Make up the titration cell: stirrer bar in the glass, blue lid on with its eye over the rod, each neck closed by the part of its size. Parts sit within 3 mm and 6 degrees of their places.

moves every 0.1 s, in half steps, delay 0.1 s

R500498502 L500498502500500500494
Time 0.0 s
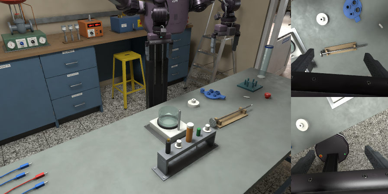C529 R521588514500600500403500475110e450503530 L602579511500600500597500525110e636492576

R484496501500498500500e492492508 L508510506500510500500
R460494498500494500500e473478523 L523528515500526500485
R436490495500490500500e454466540 L539546524500542500500
R418490494500486500500e446478546 L551558528500554500482
R424498495500486500500e446500538 L557566533498562500500e537534518
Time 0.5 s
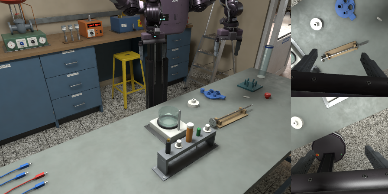C529 R506586512500600500406500467110e441498538 L611590515500600500599500490085e641494579

R442508495500490500500 L559570533498564500490e541546520
R468510499500494502500 L561572531500564500500e543556520
R490504502 L563572529500566500490e543564522
R500498502 L563570531500566500500e537560524
L561570533500564500490e531558523
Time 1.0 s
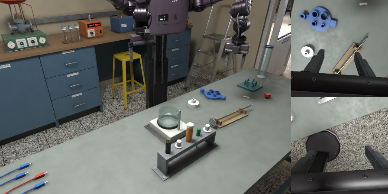C529 R500588511500600500407500463110e435500542 L628610523499600500575501434059e653509586

L559568531498564498500e527554525
L559570533498566498491e521548523
R498500502 L557570531498566500500e519550525
L557570529498566500490e517548525
L559570531500566500500e513542521
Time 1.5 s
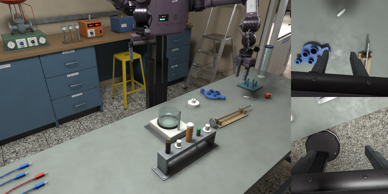C529 R500588512500600500407500463110e435500541 L643628530500600500528500404036e659523594

L557570531500566498491e507540512
L555570528498564498500e506538510
L553568528498562500495e502534508
L543558524500552500500e498528502
L529544517500540500500e496520490
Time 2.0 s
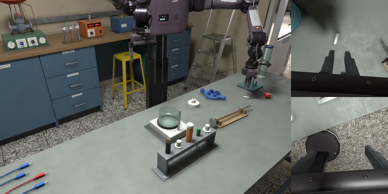C529 R500588512500600500407500463110e435500541 L658648538499600500468500405022e661533597

L514526509498524500500
L504508504
L500498502500502498500
hold
hold
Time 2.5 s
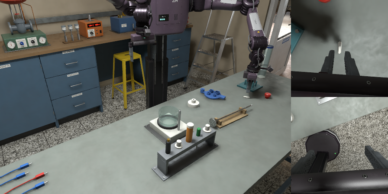C529 R500588512500600500407500463110e435500541 L660650538500600500461500408022e660534597

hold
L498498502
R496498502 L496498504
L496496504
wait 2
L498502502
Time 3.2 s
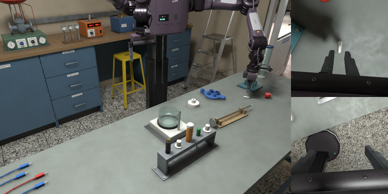C529 R500588512500600500407500463110e435500542 L659650539500600500461500408022e660534597

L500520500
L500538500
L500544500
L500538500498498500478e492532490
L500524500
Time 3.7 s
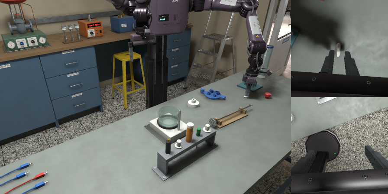C529 R500588511500600500407500463110e435500542 L660659538500600500462500408022e659539594

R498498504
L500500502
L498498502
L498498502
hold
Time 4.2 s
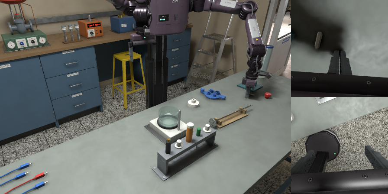C529 R500588512500600500407500463110e435500542 L660661538500600499462499407000e659540594

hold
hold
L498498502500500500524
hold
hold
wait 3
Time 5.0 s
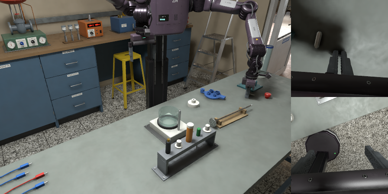C529 R500588512500600500407500463110e435500542 L660661538500600500462499407021e659540594

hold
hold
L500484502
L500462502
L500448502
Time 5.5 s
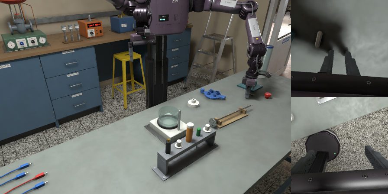C529 R500588512499600500407500463110e435500542 L660657538500600499462499407024e660538596

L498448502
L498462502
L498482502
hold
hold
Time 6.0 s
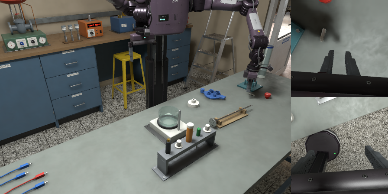C529 R500588512500600500407500463110e435500542 L660650538500600499462499407024e661535599

hold
L513502513500510500500
L529508523500520500500
L541510530500524500500
L541514530500526500500
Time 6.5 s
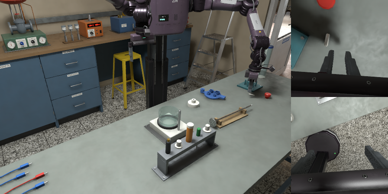C529 R500588512500600500407500463110e435500542 L666651542500600500451500413024e662535601

L533522525500522500500
L521528517500516500500
L510534510
L502534504500502498476
L498522502
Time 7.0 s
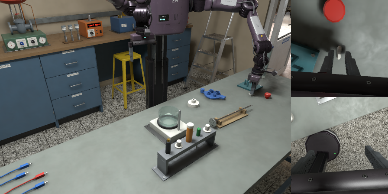C529 R500588512499600500407500463110e435500542 L671660546500600500440500420024e661539600

L498508500
hold
hold
hold
hold
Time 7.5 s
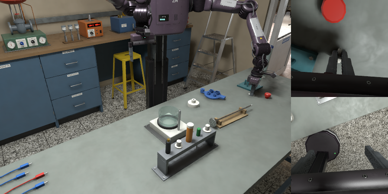C529 R500588512499600500407500463110e435500542 L671661546500600500441500420009e661539599

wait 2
L498478502
L498458502
L498452502
L498452504
L498444502
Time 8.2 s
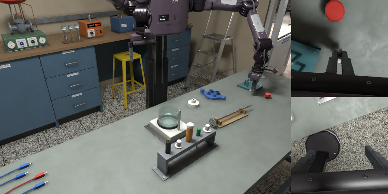C529 R500588512499600500407500463110e435500542 L671652546500600500441500420009e662535604

L498438502
L498446502
L498460502
L498478502
hold
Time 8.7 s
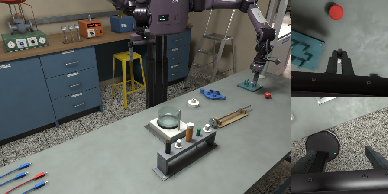C529 R500588512499600500407500463110e435500542 L671640546500600500441500420009e664531609

hold
hold
B501497501
B503491504
B505485507
B507479510
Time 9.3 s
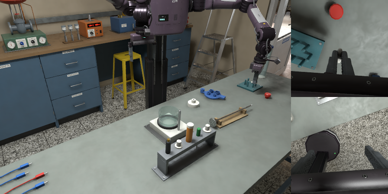C529 R499587510499600500408499462110e432500539 L670640546500600500442500419009e661531609

B509473512
B511467515
B513462518
B515458520
B517453522
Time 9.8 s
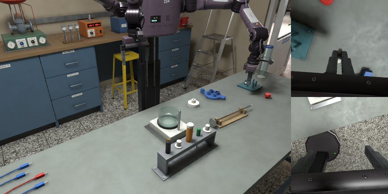C529 R489588497499600500410499457110e421500522 L657640543500600500447500415009e645531605

B519449524
B520445526
B521441528
B522438529
B523436530
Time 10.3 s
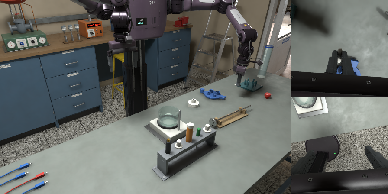C529 R475588474499600500415499448110e406500492 L638640537500600500455500410009e620531598

B523435531
B524433532
B525432532
B525433532
B524433532
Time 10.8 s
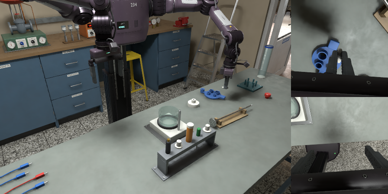C529 R461588442500600500423500437110e391500455 L614640527500600500468500405009e591531586

B524433531
B524434531
B523437530
B522439529
B521442527
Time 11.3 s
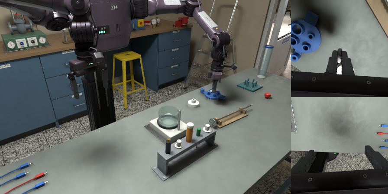C529 R453588416500600500430500429110e381500417 L596640516500600500478500402009e564531571

B519446525
B518450524
B516454522
B514458520
B512464517
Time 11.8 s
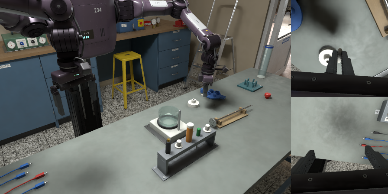C529 R448588393500600500436500423110e377500389 L582640506500600500487500401009e545531558

B511469514
B509475511
B507481509
B504486507
B502492504
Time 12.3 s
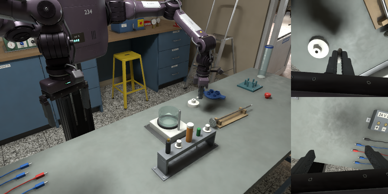C529 R447588382500600500440500420110e376500375 L576640500500600500491500400009e537531551

hold
hold
hold
hold
hold
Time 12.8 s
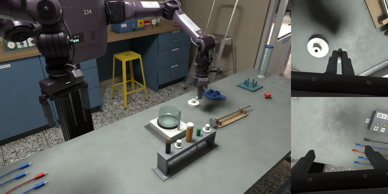C529 R447588383500600500440499420110e376500374 L576640501500600500491500400009e536531551

hold
hold
hold
hold
L483486487500492500500
L467476473500484500500
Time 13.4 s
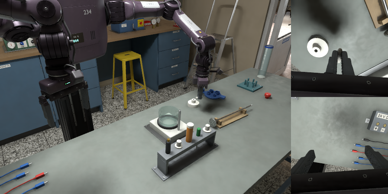C529 R447588382500600500440499420110e376500374 L575640500500600500492500400009e536531551

L450470458500478500500
L434470445500472500500
L429470439500470500500
L427474437500470500500
L427476437500468500500e516494463
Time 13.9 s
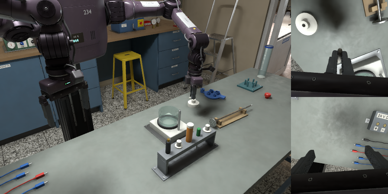C529 R447588382500600500440500420110e376500374 L560632487500600500516500401009e537530549

L425478437500468500500e516494457
L425480437500468500500e516496451
L427484437500468502500
L431488439500470502500
L434494445500472500500
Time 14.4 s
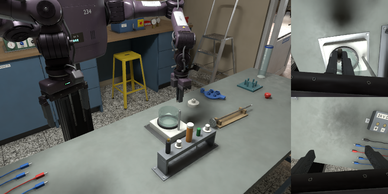C529 R447588382500600500440500420110e376500374 L540627469500600500545500411009e541530536

L450504458500478500500
L467512473500484500500
L482510489
L494502498498498500500
hold
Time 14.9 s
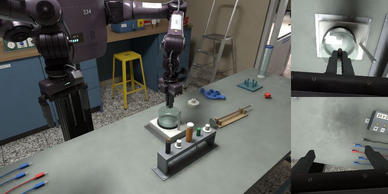C529 R447588382500600500440500420110e376500374 L530629461500600500558500418009e542532528

hold
hold
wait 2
L500500502
hold
L500498504
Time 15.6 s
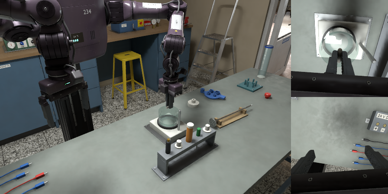C529 R447588382500600500440500420110e376500374 L531629461500600500558500418009e542532528

hold
hold
L496518502500498500500
L496538502
L496556504e501516482
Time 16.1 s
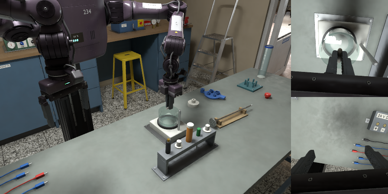C529 R447588382500600500440500420110e376500374 L530633461500600500558500419009e542534528

L500566502
L500562502
L498552502
L498538502
L498526502500500500510
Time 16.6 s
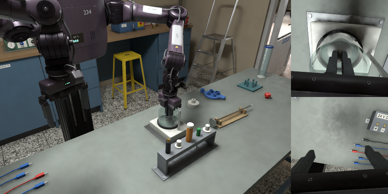C529 R447588382500600500440500420110e376500374 L531649461500600500558500419009e541540523

L498514502500500500505
L498506502
hold
hold
hold
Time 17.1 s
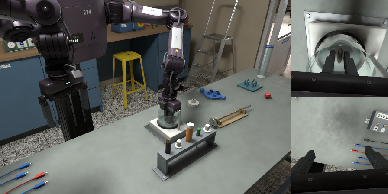C529 R447588382500600500440500420110e376500374 L530651461500600500558500419014e541541523

hold
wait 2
L500482502
L500462502
L500442500
L496430502
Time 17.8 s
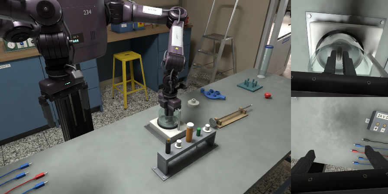C529 R447588382500600500440500420110e376500374 L531643461500600500558500419014e541538525

L498422500
L502428508500498500503e501464518
L522448535500494500500
L543474566500492500505
L552492584500490500500
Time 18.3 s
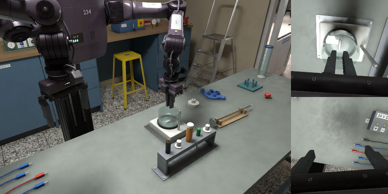C529 R447588382500600500440500420110e376500374 L535628468500600500561500421017e541531537

L556502591500490500504
L556506589500488500500
L556508587500488500500
L556510585502490500500
L554512584502490500505
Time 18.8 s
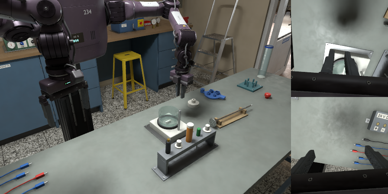C529 R447588382500600500440500420110e376500374 L552630492500600500569500428021e533531557

L554512584500488500500
L554512586500488498500
L554514586500490498500
L554514584500490500504
L554516584500488500500
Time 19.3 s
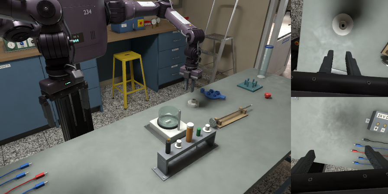C529 R447588382500600500440500420110e376500374 L566634513500600500576500434031e527532568

L554516584500488498503
L554516584500490498500
L554516584500490500500
L552520584502488500500
L552522582502488498505
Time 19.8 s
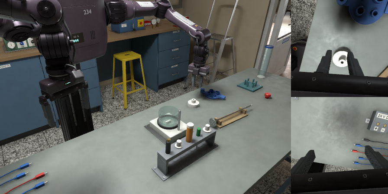C529 R447588382500600500440500420110e376500374 L583639539499600500583501444033e526533569

L551522578500490498500e523504473
L547524572500490500500
L538522554500492498500
L520522537
L507510516500498498500
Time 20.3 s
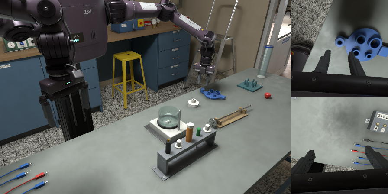C529 R447588382500600500440499420110e376500374 L594646555500600500587500450038e531536561

hold
L496498500
hold
L498502500
L498518500
